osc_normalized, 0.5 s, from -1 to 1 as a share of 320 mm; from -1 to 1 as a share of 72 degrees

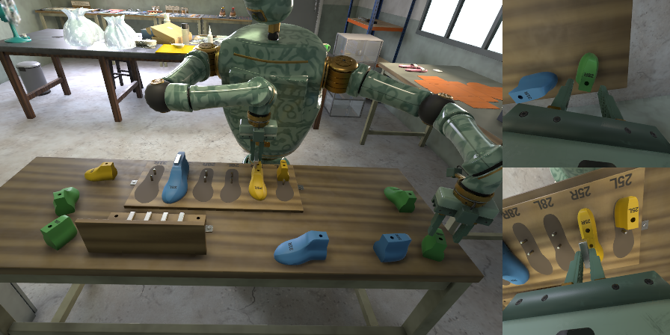R 377 17 121, 1 0 -100, -24 97 0, 13. L 531 544 85, 0 0 -100, 14 99 0, 46. Base. Camera 1104 154 590, -80 -17 -57, -23 97 5

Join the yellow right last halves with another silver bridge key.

[-0.036, 0.015, -0.024, 0.004, 0.000, 0.006, 1.00, 0.000, 0.000, 0.000, 0.000, 0.000, 0.000, 0.16, 0.000, 0.000, 0.000]
